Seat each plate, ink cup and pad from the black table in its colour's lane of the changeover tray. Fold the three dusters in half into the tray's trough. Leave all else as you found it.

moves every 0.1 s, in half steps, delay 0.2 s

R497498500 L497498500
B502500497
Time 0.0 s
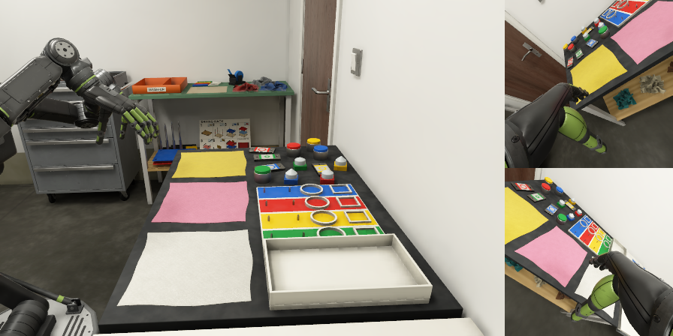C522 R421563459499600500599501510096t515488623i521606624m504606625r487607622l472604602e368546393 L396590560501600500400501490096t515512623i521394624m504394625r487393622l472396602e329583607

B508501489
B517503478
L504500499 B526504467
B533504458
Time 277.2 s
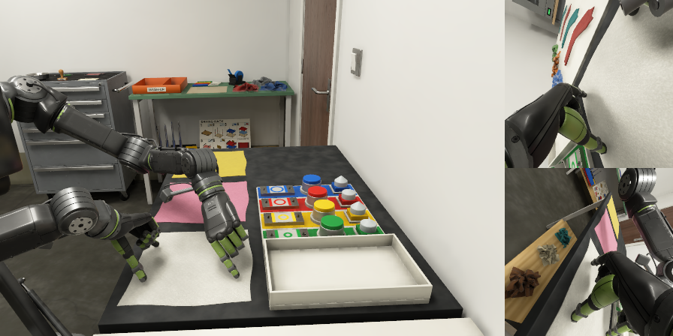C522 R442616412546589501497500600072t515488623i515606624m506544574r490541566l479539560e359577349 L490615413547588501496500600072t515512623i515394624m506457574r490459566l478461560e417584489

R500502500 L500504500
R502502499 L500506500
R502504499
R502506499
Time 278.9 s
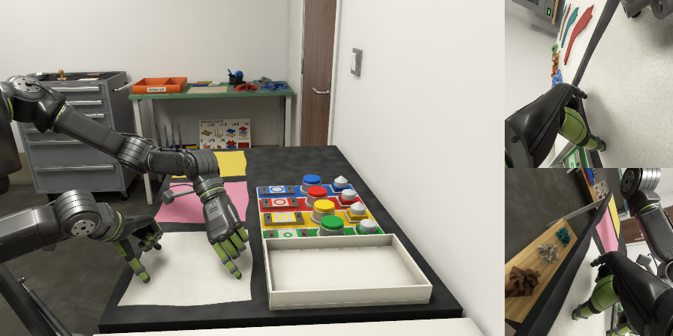C522 R443617412547588501497500600062t513495624i514599625m506544574r490541566l479539560e360577350 L491616413547588501497501600059t513503624i514401625m506457574r490459566l478461560e417584488

Rt503516501i502481501m500500497r500500497l501500497 Lt502482501i501522502m500500497r500500497l501500497
Rt502524500i502475500 Lt503476501i502527501
Rm500500497r500500497 Lt503478500i502524500m500500497r500500497
Rt503520498i502480498m500500497r500500497l501500497 L498510504t503483498i503519498m500500497r500500497l501500497
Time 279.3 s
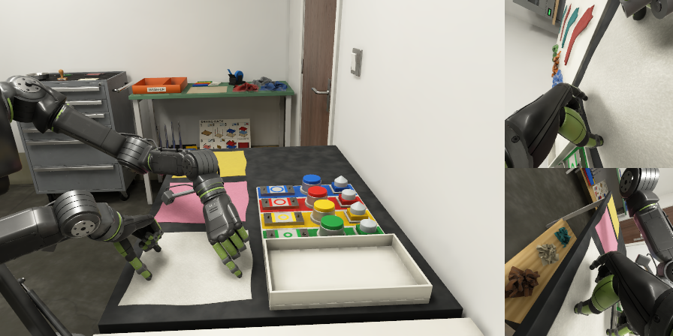C522 R443617412547588502497500600048t513503625i514589626m506544572r490541564l479539558e360577350 L491615413548588501497501600046t513494625i514410626m506457572r490460564l479461558e417584488

Rt503513497i502486497m500500497 Lt503482496i502520496m500500497
Rt502503499i501494499m500500497r500500497 Lt503490498i502513498m500500497r500500497
Rm500500497r500500497l500500498 Lt501503501i500501500m500500497r500500497l500500498
R496508498t501485501i500514501r500501498l500501499 Lt501507502i500497501m500499498r500499499l500499499
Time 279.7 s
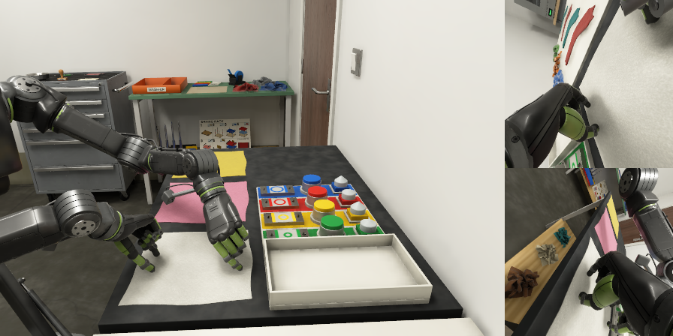C522 R443617412547588502497499600017t514525623i515570624m506544569r490540561l479539555e360577350 L491615413548588500497501600016t514473623i515430625m506457569r490460561l479461555e417584488

Rt501485501m500500501r500501500l500501500 Lt500506502i500498501m500500502r500499502l500499501
Rt501486501i500515501m500500503r500501502l500500502 Lm500500504r500500504l500500503
Rt502491501m500500504r500500503l500500503 Lt501503501i500499501m500500505r499500504l500501504
Rm500500503r500499503 L498510504503500500500i500500501m500500504r499500503
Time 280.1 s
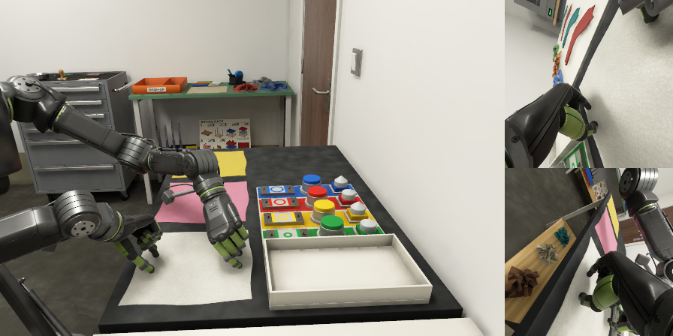C522 R443617411547588502497500600027t513517624i515574625m506544567r490541559l479540554e360577350 L491615413548588501496501600015t514473624i515431625m507456567r491459559l479460554e417584489

Rm500500503r500499503l500500502
Ri501506500l500499502 Lt501501500i500501500r500500502l500500501
Lt501500500m500500501
R497504500t502495500i501507500m500500501 L500506503502500503500t501502501i500499501
